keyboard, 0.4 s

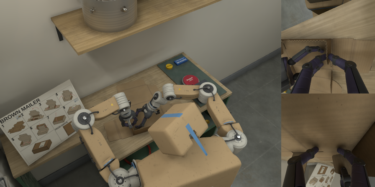R -22 1251 870, -59 80 -13, 22 0 -98, 50, tips 0 -34 145, 0 32 146. L -49 1205 818, 17 97 15, -92 21 -32, 0, tips 0 7 145, 0 -7 146. Base. Camera 1269, 0 75 66, 100 0 0

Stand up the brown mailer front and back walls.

R> z19 index 0 1 0 L> a5 f13 w12 thumb 0 16 8 index 0 -24 14
